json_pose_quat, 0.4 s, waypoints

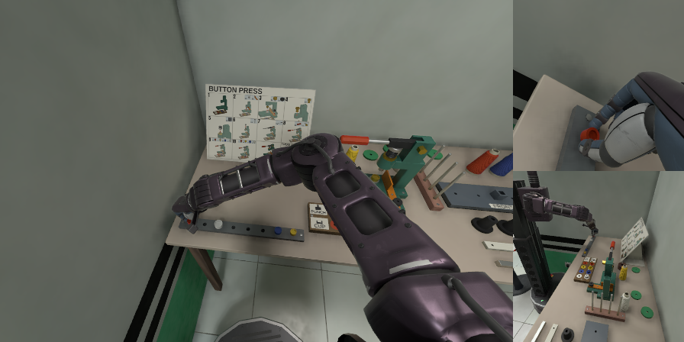R 464 152 30, 0 0 -100, 49 87 0, 5, tips 13 25 105, 13 49 105, 5 36 62, -8 34 55, -18 33 50. Base. Camera 129 -12 603, 66 -9 -75, -14 -99 0
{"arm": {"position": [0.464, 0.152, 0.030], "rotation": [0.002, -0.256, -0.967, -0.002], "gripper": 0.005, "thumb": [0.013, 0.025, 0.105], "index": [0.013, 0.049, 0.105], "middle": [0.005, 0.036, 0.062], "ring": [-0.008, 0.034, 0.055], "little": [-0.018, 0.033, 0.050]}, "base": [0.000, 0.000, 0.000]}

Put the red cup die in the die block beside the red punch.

{"arm": {"position": [0.464, 0.153, 0.034], "gripper": 0.000, "thumb": [0.013, 0.034, 0.103], "index": [0.014, 0.042, 0.103], "middle": [0.005, 0.036, 0.057], "ring": [-0.008, 0.034, 0.052], "little": [-0.017, 0.033, 0.047]}}
